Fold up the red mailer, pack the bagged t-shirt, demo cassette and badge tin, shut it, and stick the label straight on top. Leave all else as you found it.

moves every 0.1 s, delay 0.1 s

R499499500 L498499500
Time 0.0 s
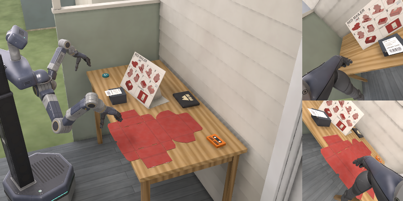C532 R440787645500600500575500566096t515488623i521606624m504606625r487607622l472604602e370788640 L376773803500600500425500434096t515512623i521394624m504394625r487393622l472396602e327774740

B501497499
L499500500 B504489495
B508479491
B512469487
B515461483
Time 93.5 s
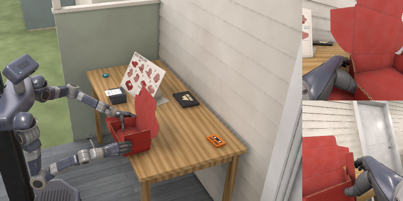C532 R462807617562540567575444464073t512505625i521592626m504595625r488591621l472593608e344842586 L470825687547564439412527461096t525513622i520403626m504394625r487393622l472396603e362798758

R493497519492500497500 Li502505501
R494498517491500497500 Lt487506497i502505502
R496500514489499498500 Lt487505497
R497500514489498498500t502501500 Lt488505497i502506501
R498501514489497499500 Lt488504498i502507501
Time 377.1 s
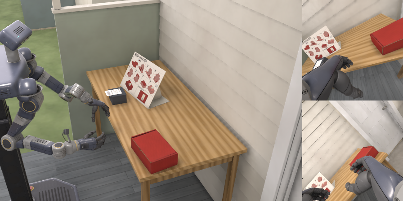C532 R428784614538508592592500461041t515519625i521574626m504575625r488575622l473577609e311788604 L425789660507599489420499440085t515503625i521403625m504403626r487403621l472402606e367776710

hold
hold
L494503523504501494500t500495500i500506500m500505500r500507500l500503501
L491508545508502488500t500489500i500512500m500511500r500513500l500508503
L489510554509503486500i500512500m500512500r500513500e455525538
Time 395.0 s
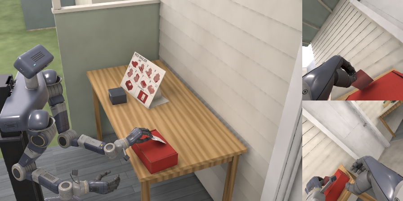C532 R452799549556508582582500443041t515519625i521574626m504575625r488575622l473577609e336803564 L499792615579542544463591480000t515458623i520447625m505448624r488452620l472449609e380803627

L494508498
L494508498
L496505499
hold
hold
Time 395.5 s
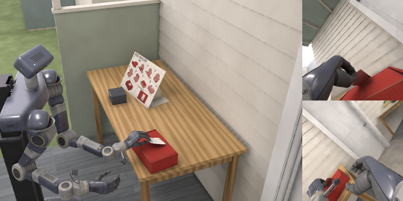C532 R452799549556508582582500443041t515519625i521574626m504575625r488575622l473577609e336803564 L496796614579542544463591480000t515458623i520447625m505448624r488452620l472449609e378804628

hold
hold
hold
L498499501
hold
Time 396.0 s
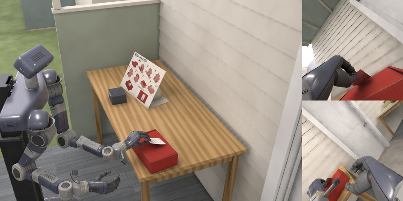C532 R452799549556508582582500443041t515519625i521574626m504575625r488575622l473577609e336803564 L496797614579542544463591480000t515458623i520447625m505448624r488452620l472449609e378804628

hold
L498499502500501500500
L497499503500502500500
L497499503500503500500
L497499502500503500500
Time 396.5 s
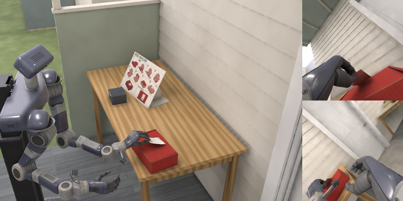C532 R452799549556508582582500443041t515519625i521574626m504575625r488575622l473577609e336803564 L495797614580542542462591481000t515458623i520447625m505448624r488452620l472449609e377804629

L497500502500503500500
L497500502500503500500
L498499502
hold
hold
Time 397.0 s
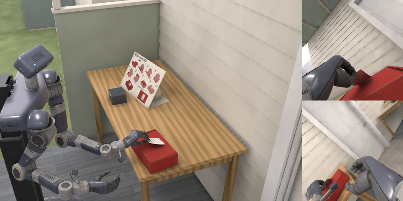C532 R452799549556508582582500443041t515519625i521574626m504575625r488575622l473577609e336803564 L495797615582543538461590483000t515458623i520447625m505448624r488452620l472449609e375806632

L497503501
L495507500
L495509500
L496509500500501500500
hold
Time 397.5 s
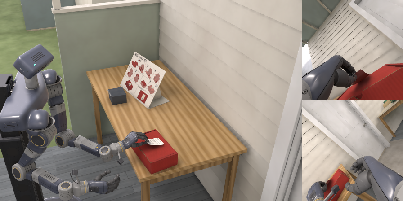C532 R452799549556508582582500443041t515519625i521574626m504575625r488575622l473577609e336803564 L493799615582543538461590482000t515458623i520447625m505448624r488452620l472449609e374807632

L499501500
hold
hold
L500498502498500503500t500491497i500506498m500504498
L501497502497500506500t500497499i500502499m500501499
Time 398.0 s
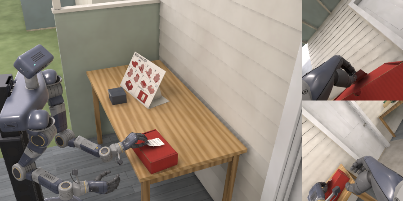C532 R452799549556508582582500443041t515519625i521574626m504575625r488575622l473577609e336803564 L493801615582543538460590483000t515458623i520447625m505448624r488452620l472449609e374807633

L502497501496499508500t500501500i500499500m500499500r500499500l500499500e499496490
L502497501496499508500t500502500i500498500m500498500r500497500l500497500
L502496501497500507500t500503500i500497500m500497500r500496500l500496500
L502496502497500507500t500505500i500496500m500496500r500495500l500495500
L502497502496500508500t500515500i500488500m500487500r500486501l500486500
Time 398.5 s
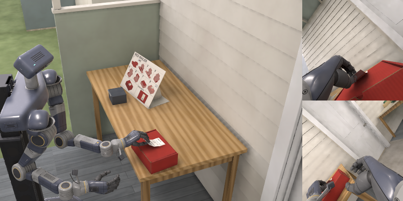C532 R452799549556508582582500443041t515519625i521574626m504575625r488575622l473577609e336803564 L494800615575556535449583477000t515460624i520445625m505446624r488449620l472447609e374805629

L502497501496500508500t500526500i500480501m500482501r500476501l500479500
L502497502496500508500t500535498i500474500m500480501r500472501l499476501
L502496502496500508500t501540496i500473500m500473501r500472500l500473498
L502497502496500509500t501538493i500478500m500478501r500480501l500479497e503491486
L502499502495500510500t501530494m500482500r500485500l501487496
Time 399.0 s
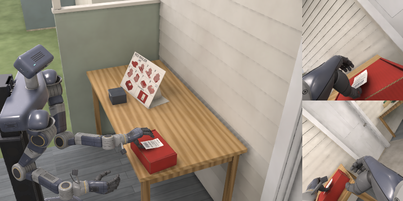C532 R452799549556508582582500443041t515519625i521574626m504575625r488575622l473577609e336803564 L496799616565569531437572471064t516496623i521415625m504420626r488417622l471416610e376802624

L503503502494500513500t501524494l501494497
L504506503493500515500r500496499l500496498
L504506502493500515500t500515494l500499500
L504506503494500515500t500508497
R499499501 L504504504494500515500t500501499l500499500
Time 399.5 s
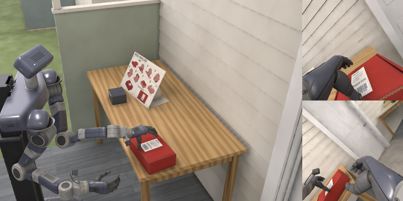C532 R452799549556508582582500443041t515519625i521574626m504575625r488575622l473577609e336803564 L498800616544588521421548463096t516523619i521402626m504402626r488401622l472402605e381794614

L504501504493500514500t499491503e518477485
L504500504493500514500t499485505
L504501503493500515500t500485505l500499500
L505504503492500516500t501490503
L505507502491500517500t500495501
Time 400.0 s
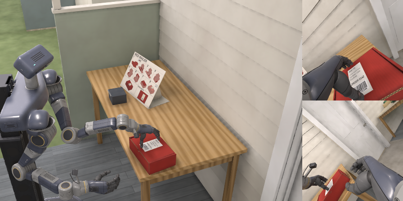C532 R452799549556508582582500443041t515519625i521574626m504575625r488575622l473577609e336803564 L500802617516598509411518459091t516508624i521402626m504402626r488401621l472401605e392782607

L504508502491500518500
L503507502492500516500t499499500
L500504501495500510500
L497504499
L495504498
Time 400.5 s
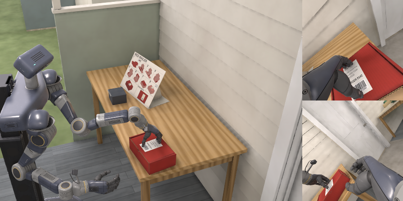C532 R452799549556508582582500443041t515519625i521574626m504575625r488575622l473577609e336803564 L501804617491600496410490458088t515505624i521402626m504401625r488401621l472401605e405769609

L495504498
L495504498m500502501
L494504499
L494504499m500505501
L494504498m500506501
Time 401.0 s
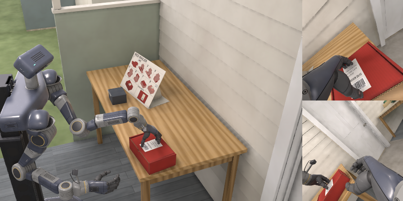C532 R452799549556508582582500443041t515519625i521574626m504575625r488575622l473577609e336803564 L500804616491600496410491458090t515505624i521402626m504397625r488401621l472401605e404770608

L494504498m500507501
L495503499m500507501
Lm500507501
Lm500506501
L497503500
Lm500505500
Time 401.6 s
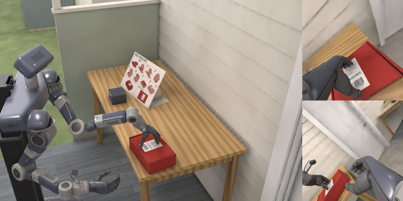C532 R452799549556508582582500443041t515519625i521574626m504575625r488575622l473577609e336803564 L498804616491600496410490458088t515505624i521402626m504402625r488401621l472401605e403770607

Lt500496500i500503500m500506500r500504500l500501500
L500497499501499499500t500493501m500502500l500503502
L503492497502498497500t500478501i500510501m500505500
L509494494503498494500t501464498i500518501m500509500
L511502493503497492500t500505499i501499499m500499500
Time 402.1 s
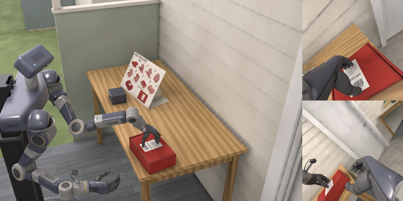C532 R452799549556508582582500443041t515519625i521574626m504575625r488575622l473577609e336803564 L500803614494600498410494457066t515490626i520410626m504407625r488405621l472404606e403770607

L507509497502498494500m500496500
L502510500
L498500504e498499498
L495491508
L491491516
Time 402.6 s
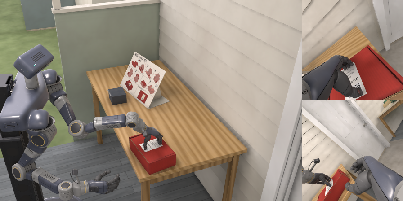C532 R452799549556508582582500443041t515519625i521574626m504575625r488575622l473577609e336803564 L503805614501600501411501455079t515500624i521406625m504406625r488405621l472404607e402772608

L487496523
L488500522
L490503517
L494507510
L498509503
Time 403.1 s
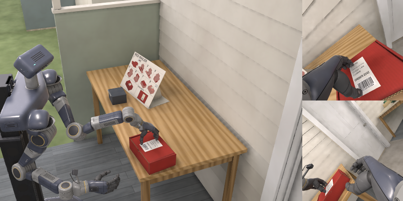C532 R452799549556508582582500443041t515519625i521574626m504575625r488575622l473577609e336802564 L497804624501600501411501455080t515500624i521406625m504406625r488405621l472404607e399776608

L499507501
hold
Lm500500501
hold
Rt500496500i500504500m500504500r500504500l500504500 L499500501t500503500i500497500m500497501r500497500l500498499
Rt500488500i500513500m500512500r500512500l500513500 L499491501t500511499i499492501m500487501r500489500l500492496
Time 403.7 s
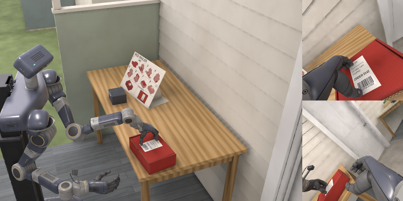C532 R452799549556508582582500443041t515519625i521574626m504575625r488575622l473577609e336803564 L498806624502600501411502455080t515501624i521406625m504406625r488405621l472404607e398777608

Rt500480500i500520500m500519500r500518500l500519497 L498480501t500511499i499492500m500485500l500492496
Rt500476499i500521500m500524500r500520500l500520493 L494470499500499500500i500494500m500491500r500493500e502487492
Rt500480498i500519498m500520500r500519500l500514493 L487465497i500496499m500499499r500497500l500498499e498486489
Rl500507496 L479460496e494487487
Rr500507499l499506497 L475456496m500501500e493486487
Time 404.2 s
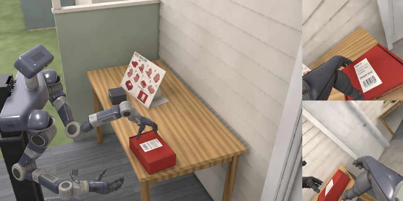C532 R452799549556508582582500443096t515490624i521603625m504604626r488602622l473600605e336803564 L494792623501600501411502454096t515512623i521395625m504393625r487393622l472396602e398772605

L473456495e493485487
L470457494501501499500e491486487
L463464492503500495500e477501487
L455472490506500489500e464517490
L451476488508500487500e457526495
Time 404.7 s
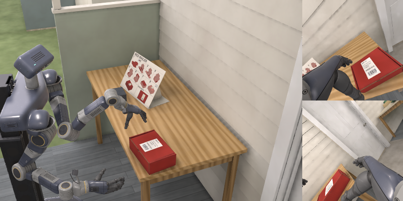C532 R452799549556508582582500443096t515488623i521606624m504606625r487606621l472605602e336803564 L477770619508600504411509454096t515512623i521394624m504393625r487393622l472396602e391768598

L454479489507500487500e461524500
L472488494504500492500
L491496499
hold
hold
